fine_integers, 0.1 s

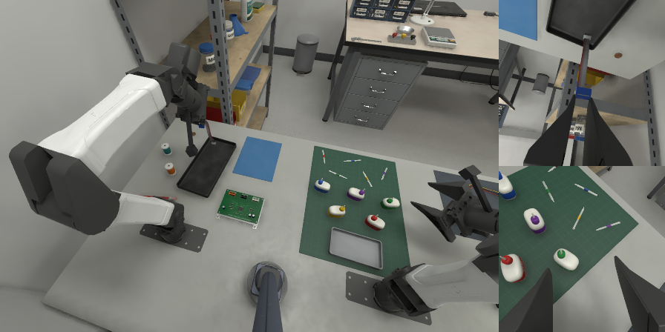R 318 -362 116, 54 45 -71, 80 -54 27, 75. L 343 301 188, 63 11 -76, -18 98 0, 16. Camera -89 20 634, 57 16 -80, 28 -96 0
31828,-36229,11640,-24047,-14490,-11433,7500,34343,30094,18767,-2168,24334,743,1607

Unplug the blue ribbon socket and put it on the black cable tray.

31828,-36228,11639,-24047,-14489,-11433,7500,31428,29419,16857,-2358,24507,709,607
